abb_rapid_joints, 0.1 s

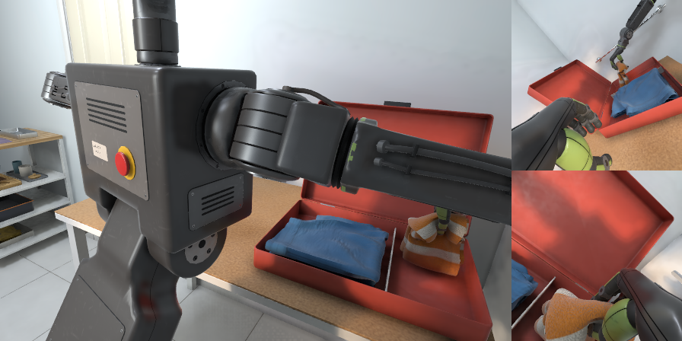R joints 70 73 -88 97 52 -19 34, 565 -361 148, 33 9 -94, 91 22 34, 12, tips 10 24 125, 22 49 125, 8 53 127, -12 53 121, -28 89 109. L joints 50 92 -72 126 144 -20 -75, 373 224 201, 26 -39 -88, -47 75 -47, 42, tips 15 -18 124, 21 -75 125, 4 -75 125, -13 -76 122, -28 -77 110. Torso joints 464. Base. Camera -253 -436 501, 73 61 -33, 65 -76 4
T_ROB_R: MoveAbsJ [69.6,72.9,-88.1,96.8,52.5,-18.9,34.5], vmax, fine, tool0;
T_ROB_R: g_MoveTo 12.0;
T_ROB_R: Set_thumb [10.3,23.8,124.6];
T_ROB_R: Set_index [22.0,48.8,125.1];
T_ROB_R: Set_middle [8.3,52.8,127.3];
T_ROB_R: Set_ring [-12.1,53.0,121.5];
T_ROB_R: Set_little [-28.1,88.9,109.4];
T_ROB_L: MoveAbsJ [50.4,91.6,-72.3,126.3,143.9,-20.3,-74.8], vmax, fine, tool0;
T_ROB_L: g_MoveTo 41.6;
T_ROB_L: Set_thumb [14.9,-18.5,124.5];
T_ROB_L: Set_index [21.2,-75.0,125.2];
T_ROB_L: Set_middle [4.0,-75.2,125.1];
T_ROB_L: Set_ring [-12.5,-75.6,121.6];
T_ROB_L: Set_little [-27.6,-77.5,109.6];
Set_torso [464.1];
Set_base [0.0,0.0,0.0];

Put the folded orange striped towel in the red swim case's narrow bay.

T_ROB_R: MoveAbsJ [69.3,72.9,-88.0,96.9,52.1,-18.9,34.8], vmax, fine, tool0;
T_ROB_R: g_MoveTo 0.0;
T_ROB_R: Set_thumb [18.5,59.9,111.7];
T_ROB_R: Set_index [18.7,31.3,116.4];
T_ROB_R: Set_middle [5.3,39.5,120.5];
T_ROB_R: Set_ring [-11.8,49.7,119.7];
T_ROB_R: Set_little [-27.1,88.4,109.5];
T_ROB_L: g_MoveTo 41.8;
T_ROB_L: Set_thumb [15.0,-18.8,124.5];
T_ROB_L: Set_index [21.2,-74.9,125.2];
T_ROB_L: Set_middle [4.1,-75.0,125.0];
T_ROB_L: Set_ring [-12.5,-75.4,121.6];
T_ROB_L: Set_little [-27.5,-77.2,109.6];
Set_base [-0.1,0.1,0.0];
